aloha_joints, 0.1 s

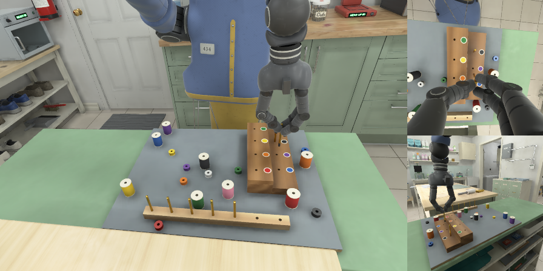R joints 125 -2 -102 101 -64 34 98, 567 276 152, -6 7 -100, -17 98 8, 0, tips 0 -10 176, 15 9 178, -15 6 176. Torso joints 483. Camera 1079 272 509, -73 -30 -61, -32 94 -9
[2.178, -0.037, -1.776, 1.763, -1.121, 0.590, 1.716, 0.00, 0.000, -0.010, 0.176, 0.015, 0.009, 0.178, -0.015, 0.006, 0.176, 0.483]

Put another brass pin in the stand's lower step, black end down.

[2.167, -0.039, -1.774, 1.771, -1.118, 0.584, 1.724, 0.00, 0.000, -0.007, 0.174, 0.015, 0.005, 0.176, -0.015, 0.005, 0.176, 0.483]
